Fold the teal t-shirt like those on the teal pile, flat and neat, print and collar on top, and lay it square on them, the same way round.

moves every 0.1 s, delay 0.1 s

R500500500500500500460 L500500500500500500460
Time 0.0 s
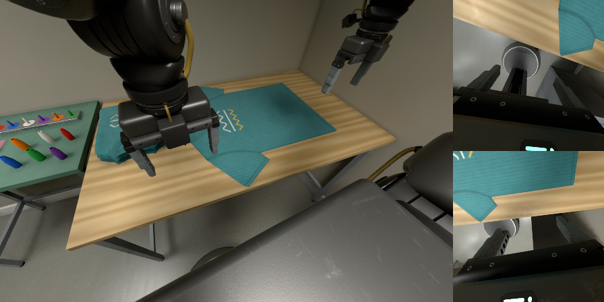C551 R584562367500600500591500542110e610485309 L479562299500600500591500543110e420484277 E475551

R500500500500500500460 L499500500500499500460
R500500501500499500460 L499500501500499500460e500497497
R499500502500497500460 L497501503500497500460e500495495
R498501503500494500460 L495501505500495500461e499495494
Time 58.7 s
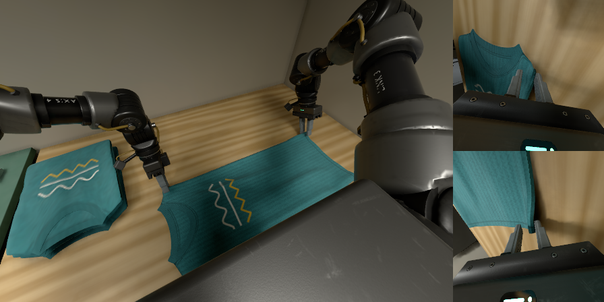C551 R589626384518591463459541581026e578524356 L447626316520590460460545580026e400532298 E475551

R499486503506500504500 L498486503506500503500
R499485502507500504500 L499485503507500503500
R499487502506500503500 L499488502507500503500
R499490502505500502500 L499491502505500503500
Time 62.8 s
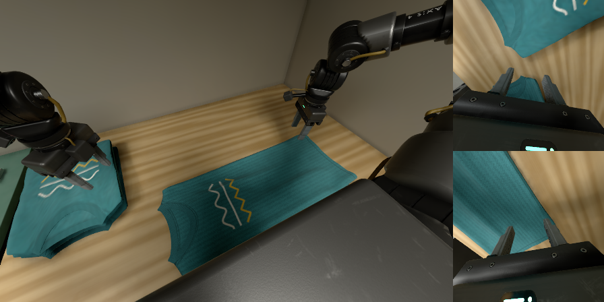C551 R567606366495600500496499600060e612507330 L417589307500600500515500599060e379496262 E475551

R510500497500512506500e522511485
R508501496499512508500e523513484
R506502495499513509500e525517483
R504503494498514510500e525522483
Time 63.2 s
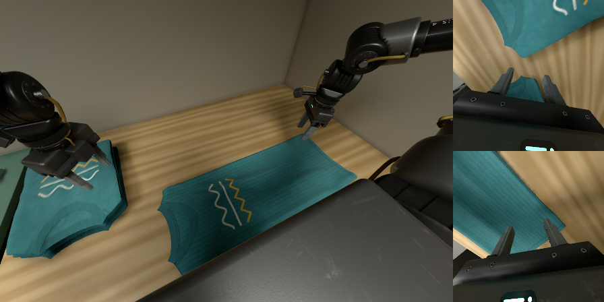C551 R571607364483599502516501599060e624514322 L417589307500600500515500599060e379496262 E475551

R501505494497514511500e525526483
R497507493497514512500e522530485
R492508493496514513500e522535486
R485509493495513514500e519539489
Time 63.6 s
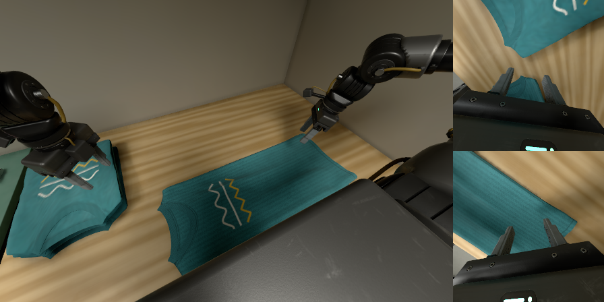C551 R571609361469595502532508594060e632522317 L417589307500600500515500599060e379496262 E475551

R479509493493512515500e515543493
R472509493492510516500e511547497
R466507494492508516500e506548501
R458506493491507516500
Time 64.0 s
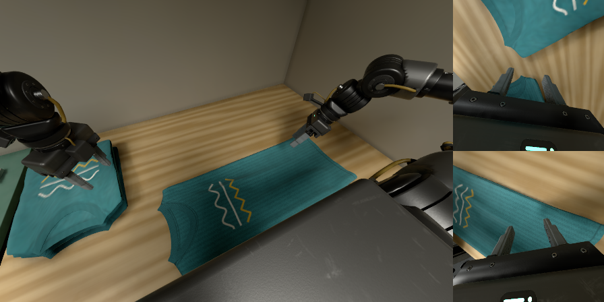C551 R561613359449586500544526586060e638540314 L417589307500600500515500599060e379496262 E475551

R451502492491505516500e495548511
R446498492490502516500e488545516
R441493491490499515500e480543524
R437489488490497514500e473541529
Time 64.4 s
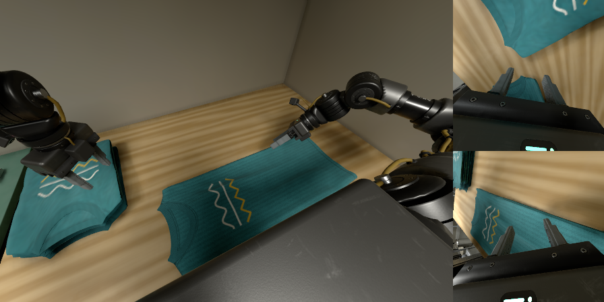C551 R541613355431572492540547579060e636560318 L417589307500600500515500599060e379496262 E475551

R434484485490495513500e467536532
R434480482491492511500e462528535
R434476478492490509500e456520538
R436472474493488506500e451512540
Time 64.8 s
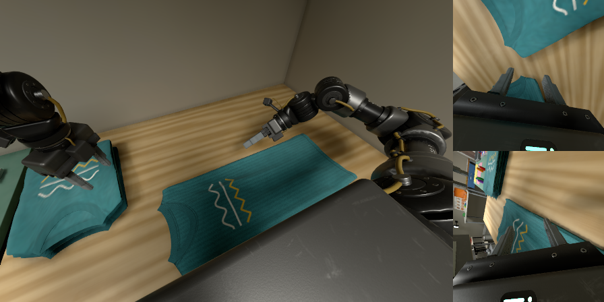C551 R513606349421557476524563574060e623575331 L417589307500600500515500599060e379496262 E475551

R439470470494487504500e447502540
R443470466496486502500e444494539
R448470463497486499500e443485536
R455473461499486496500e441476533
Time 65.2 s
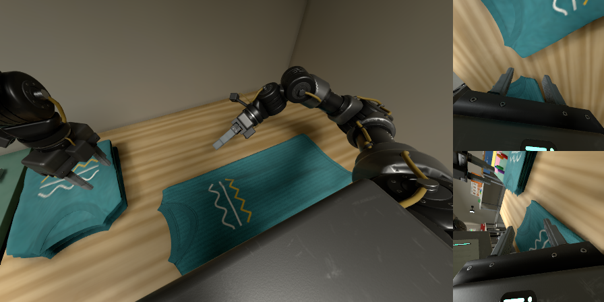C551 R488594335426551457507570571060e601577348 L417589307500600500515500599060e380496262 E475551

R461475460502485494500e441469528
R467479459504486493500e442463523
R473483460505488491500e445455518
R478487461507489489500e445451512
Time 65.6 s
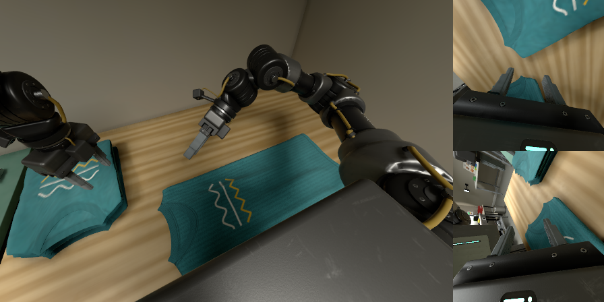C551 R471583316443561444498567575060e570560361 L417589307500600500515500599060e380496262 E475551

R484491465509490488500e447450505
R489495469510491487500e451449500
R493499474511493487500e456447494
R495501478513495487500e458447489
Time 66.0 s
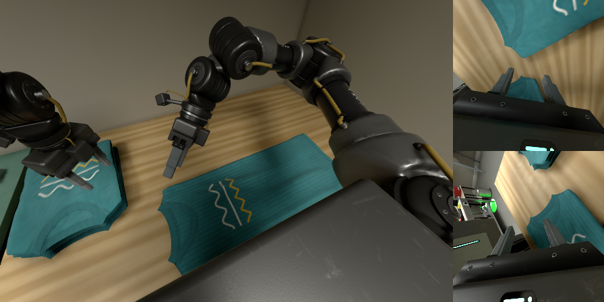C551 R466581303463577448500556583060e549538362 L417589307500600500515500599060e380496262 E475551

R498503483514497488500e461450484
R501505487514498488500e465452481
R502505491514499488500e469454479
R503506495514500489500e472458476
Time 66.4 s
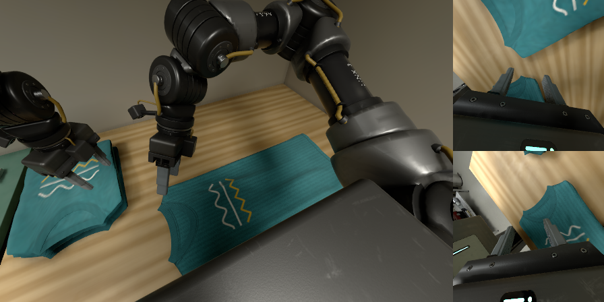C551 R466583298478590462504540592060e538523357 L417589307500600500515500599060e380496262 E475551

R504505499513501490500e476462475
R505504502513501491500e480467477
R505504503512502493500e481470476
R505504504511502494500e484474477
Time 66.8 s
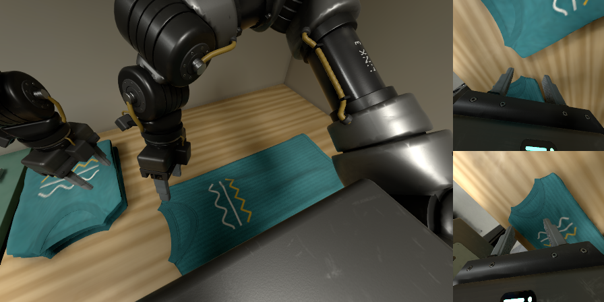C551 R467585298490598480510520597060e527507346 L417589307500600500515500599060e380496262 E475551

R505502505510502494500e487478478
R504501505509502495500e489482481
R503501505508502496500e491485484
R503500504506502497500e493489487
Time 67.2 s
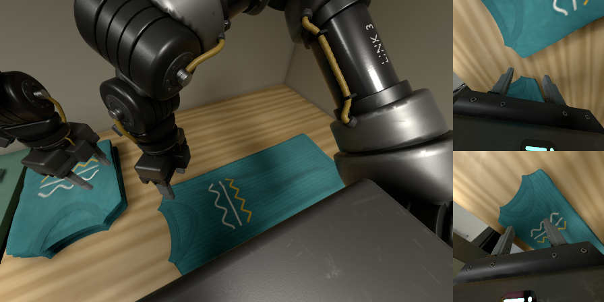C551 R469586300497600494514506599060e521497337 L417589307500600500515500599060e380496262 E475551

R502500504504502498500e495493491
R501500502503501499500e497495495
R501500501e498498498
Re500499500
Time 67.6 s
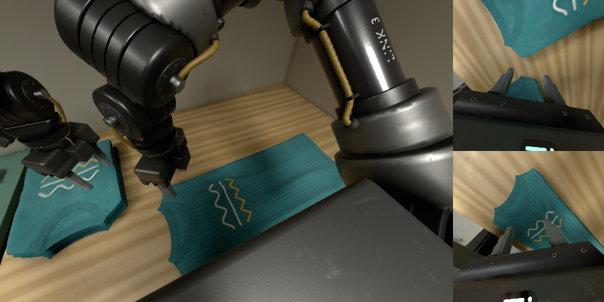C551 R470586301500600500516500599060e519494333 L417589307500600500515500599060e380496262 E475551

R500500500
hold
hold
B500500496
B500500488
